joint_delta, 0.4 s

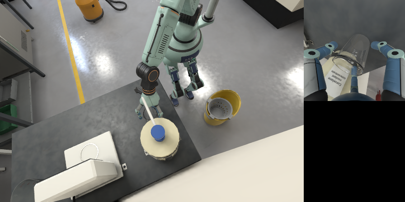R joints 50 26 99 30 29 -160, 394 -442 63, 34 -22 -91, 8 98 -20, 92, tips 0 -54 146, 47 27 146, -47 27 147. Torso joints 230. Camera 674 -458 800, -43 6 -90, 39 91 -12

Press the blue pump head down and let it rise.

R510452500470546530499t500500500i500500500m500500500
